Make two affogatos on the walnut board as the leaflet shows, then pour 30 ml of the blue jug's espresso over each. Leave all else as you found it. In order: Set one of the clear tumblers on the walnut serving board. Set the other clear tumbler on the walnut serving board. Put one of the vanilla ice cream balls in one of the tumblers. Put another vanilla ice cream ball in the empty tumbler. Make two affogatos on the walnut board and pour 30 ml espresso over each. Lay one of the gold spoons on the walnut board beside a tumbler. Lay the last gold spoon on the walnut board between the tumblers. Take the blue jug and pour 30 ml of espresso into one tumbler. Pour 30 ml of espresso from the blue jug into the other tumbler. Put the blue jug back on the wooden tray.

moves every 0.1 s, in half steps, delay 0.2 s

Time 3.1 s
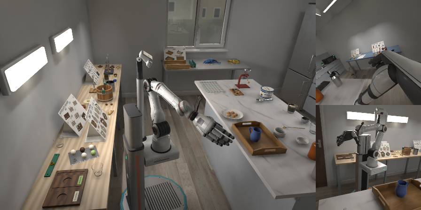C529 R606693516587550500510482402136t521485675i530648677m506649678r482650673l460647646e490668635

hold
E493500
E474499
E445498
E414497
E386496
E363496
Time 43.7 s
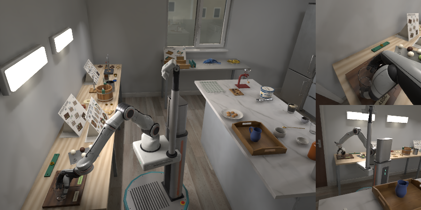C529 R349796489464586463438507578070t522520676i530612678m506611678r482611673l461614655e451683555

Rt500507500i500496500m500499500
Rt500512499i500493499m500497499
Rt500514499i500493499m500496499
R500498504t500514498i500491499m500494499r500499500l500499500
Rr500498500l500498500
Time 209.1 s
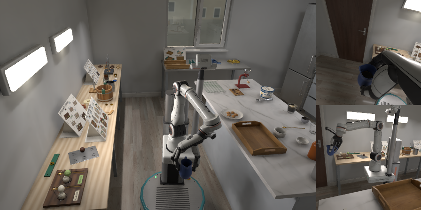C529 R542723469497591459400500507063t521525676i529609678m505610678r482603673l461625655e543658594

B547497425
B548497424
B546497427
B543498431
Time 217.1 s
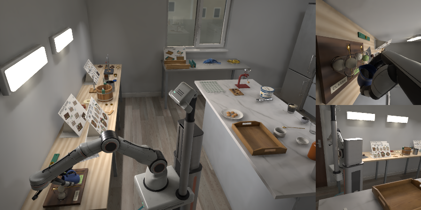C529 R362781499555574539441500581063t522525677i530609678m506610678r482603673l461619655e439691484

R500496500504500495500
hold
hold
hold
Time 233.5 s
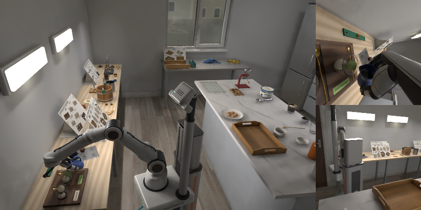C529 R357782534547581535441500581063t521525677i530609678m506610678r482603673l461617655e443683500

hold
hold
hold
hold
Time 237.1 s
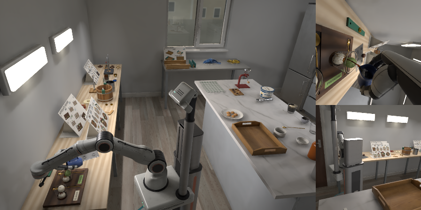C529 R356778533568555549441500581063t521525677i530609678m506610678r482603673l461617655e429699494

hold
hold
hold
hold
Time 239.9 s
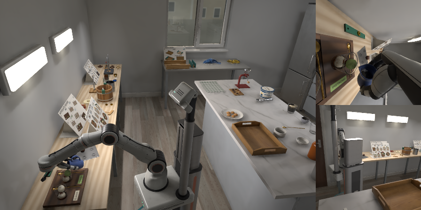C529 R357781534556572541441500581063t521525677i530609678m506610678r482603673l461617655e437689498

Rt502524495
hold
hold
hold
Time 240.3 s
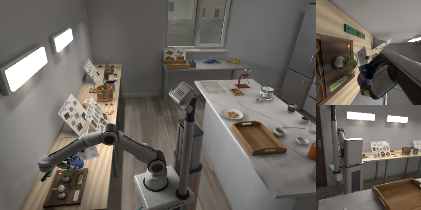C529 R357781534556572541441500581063t522525677i530609678m506610678r482603673l461617655e437689498

hold
hold
hold
hold
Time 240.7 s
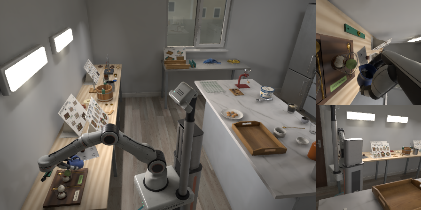C529 R357781534556572541441500581063t523525677i530609678m506610678r482603673l461617655e437689498

Rt500524496
hold
hold
hold
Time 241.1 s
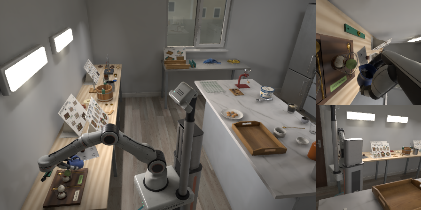C529 R357781534556572541441500581063t523525677i530609678m506610678r482603673l461617655e437689498

hold
hold
hold
Rt499524495m501491498
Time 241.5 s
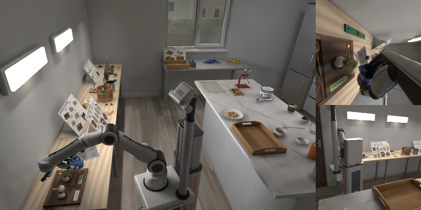C529 R357781534556572541441500581063t522525677i530609678m506609678r482603673l461617655e437689498

hold
hold
hold
hold
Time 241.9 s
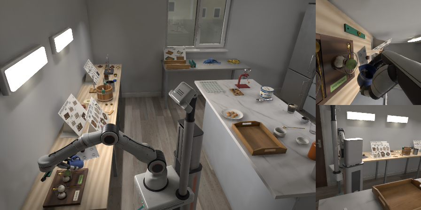C529 R357781534556572541441500581063t522525677i530609678m506610678r482603673l461617655e437689498

hold
hold
hold
hold
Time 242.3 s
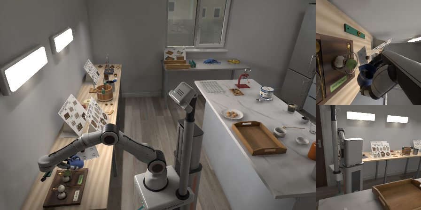C529 R357781534556572541441500581063t522525677i530609678m506610678r482603673l461617655e437689498

hold
hold
hold
hold
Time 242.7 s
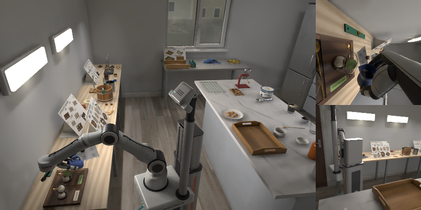C529 R357781534556572541441500581063t522525677i530609678m506610678r482603673l461617655e437689498

hold
hold
hold
hold
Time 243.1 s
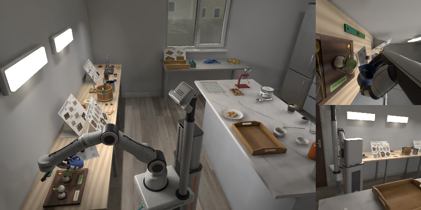C529 R357781534556572541441500581063t522525677i530609678m506610678r482603673l461617655e437689498

hold
hold
hold
hold
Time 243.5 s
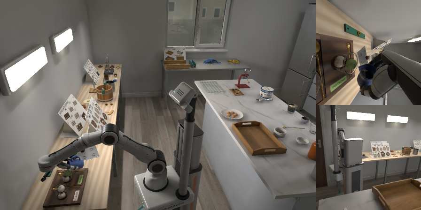C529 R357781534556572541441500581063t522525677i530609678m506610678r482603673l461617655e437689498

hold
hold
hold
hold
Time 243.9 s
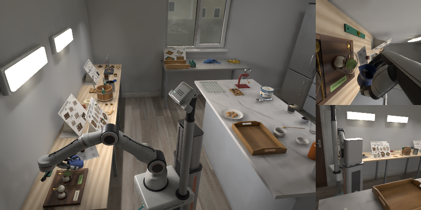C529 R357781534556572541441500581063t522525677i530609678m506610678r482603673l461617655e437689498

R503500503494500508500
R505502504487500516500
R508502508484500523500
R508504506480500526500
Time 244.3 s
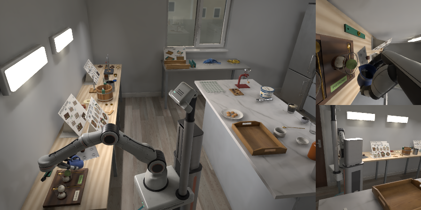C529 R357781534555573540441500581063t522525677i530609678m506610678r482603673l461617655e438687498

R509504504479500528500
R507500505479500528500
R508498506479502528500
R512494507479502530500
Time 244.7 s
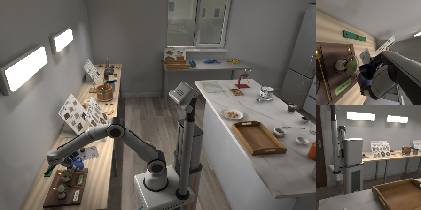C529 R358784534540587529441501580063t521525677i530609678m506610678r482603673l461617655e447678502

R516492509479500530500
R519492512479500530500
R522492516477502529500
R525492517478502527500
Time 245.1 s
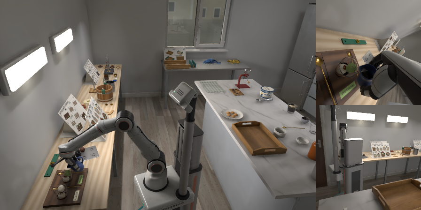C529 R359784535520597514441500580063t521525677i530609678m506610678r482603673l461617655e460670506

R525486517479500528500
R524478515479500528500
R522468514479500528500t502524496
R521462513479500528500
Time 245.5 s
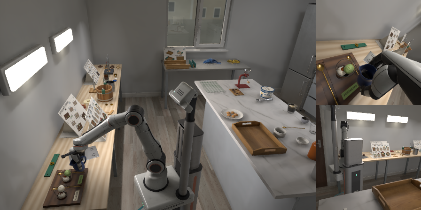C529 R362783538499600498441501581063t521525677i530609678m506610678r482603673l461617655e474663510

R520454509479502528500
R520448498480502526500
R523438466485506520500
R525432435493508512500
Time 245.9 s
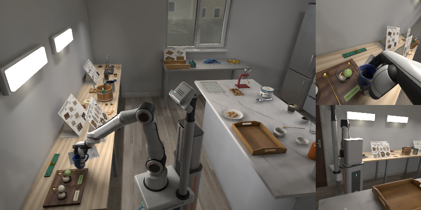C529 R365775539477596482441501581063t521525677i530609678m506610678r482603673l461617655e489659511

R524430412498510504500
R524432406500510500500
R523434403499510497500
R523436403499508497500
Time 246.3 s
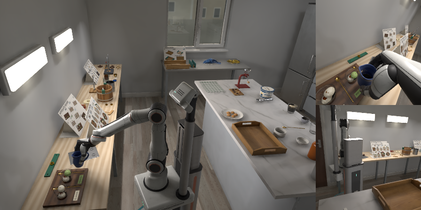C529 R370761527465591478445500584063t521525677i530609678m506610678r482603673l461617655e506658508

R521434403499508497500
R522434405499508497500
R522434405499508497500
R522434405499508497500
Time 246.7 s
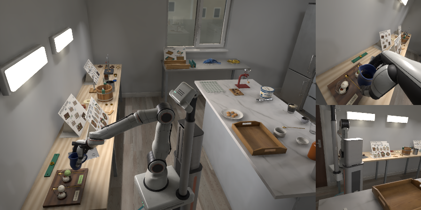C529 R375747507463591481453499588063t521525677i530609678m506610678r482603673l461617655e515659510

R521438409499506497500
R520442415498506499500
R517452429498506499500
R514458441499504497500
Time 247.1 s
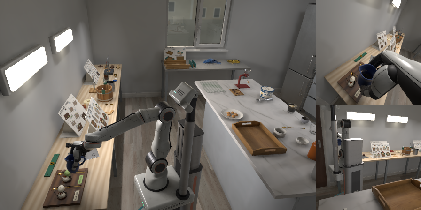C529 R379734487462591484459499591063t521525677i530609678m506610678r482603673l461617655e513659513

R510466454499504497500
R508474466t503524495m500491498
R503486482
R500494494498500499500
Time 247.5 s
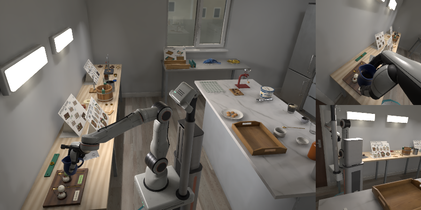C529 R383725474462591486464499593063t521525677i530609678m506610678r482603673l461617655e509659512

hold
hold
hold
hold
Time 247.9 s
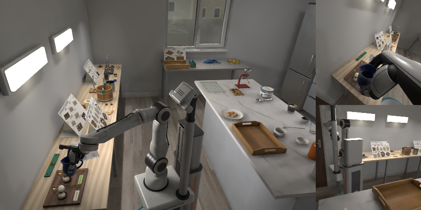C529 R383724471462591485464500593063t522525677i530609678m506610678r482603673l461617655e508659511

R501498503
hold
hold
hold
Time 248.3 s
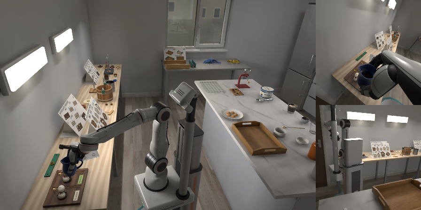C529 R383724472462591485464500593063t522525677i530609678m506610678r482603673l461617655e508659511

B498499503
B494495512
B487490525
B480484539
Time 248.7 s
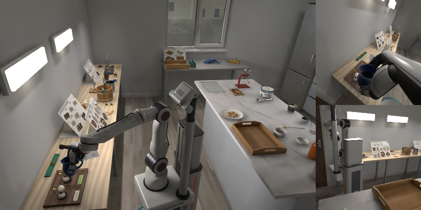C529 R383724471462591485464500593063t522525677i530609678m506610678r482603673l461617655e508659511

B474479551
B469475561
B466472567
B464469572
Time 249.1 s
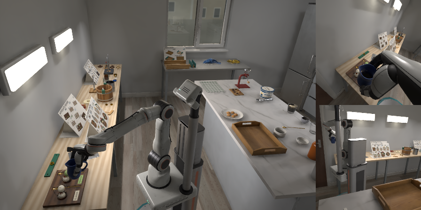C529 R393724466464591481454500589063t522525677i530609678m506610678r482603673l461617655e513659519

Rt501523496 B464468574
B463468576
B465470573
B467472567
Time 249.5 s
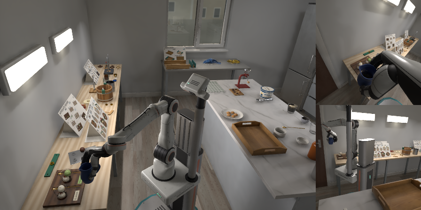C529 R415724459469591474436500577063t522525677i530609678m506610678r482603673l461617655e520659536

B471475560
B476480549
B481485538
B487491525
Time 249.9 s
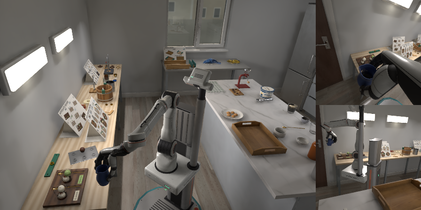C529 R436723457475591468422500563063t522525677i530609678m506610678r482603673l461617655e524659553

B494496512
B496499508
B491500516
B482499529
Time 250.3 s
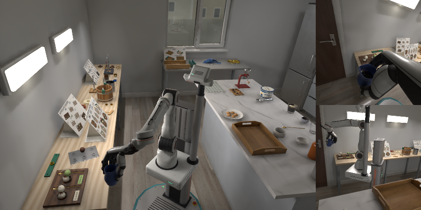C529 R445723457477591466417500556063t522525677i530609678m506610678r482603673l461617655e524659561

B473499541
B466498552
B461497562
B457496569
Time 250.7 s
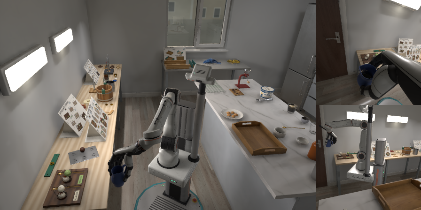C529 R457724456481591464413501549063t522525677i530609678m506610678r482603673l461617655e528659566

B454496574
B454496574
Rt500524496 B454496576
B456496572
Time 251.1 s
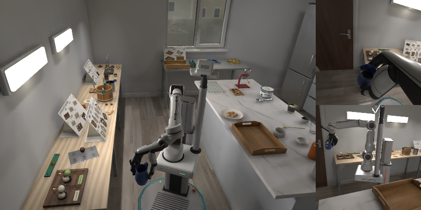C529 R489723460488591461405500531063t522525677i530609678m506610678r482603673l461617655e536659582

B459497567
B465498557
B471498549
B478499536
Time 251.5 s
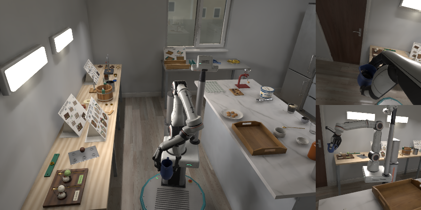C529 R522723471496591459400500509063t521525677i530609678m506610678r482603673l461617655e542659600

B485499524
B493500511
B496502508
B492506516
